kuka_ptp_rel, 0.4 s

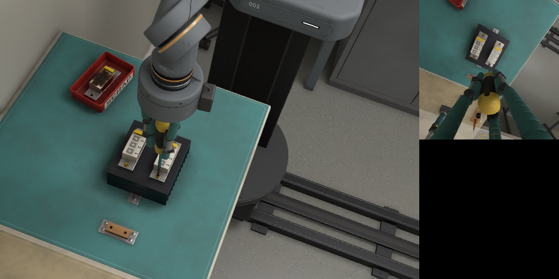R joints 55 -62 37 78 -22 77 -84, 571 -75 1037, -1 0 -100, -94 35 0, 28. Torso joints 812. Base. Camera 1113 77 1915, -55 -7 -83, -33 93 14

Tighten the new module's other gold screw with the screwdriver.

PTP_REL {A1 1.36, A2 -1.35, A3 0.45, A4 -0.84, A5 0.01, A6 0.33, A7 47.31}
GRIP(19.4)
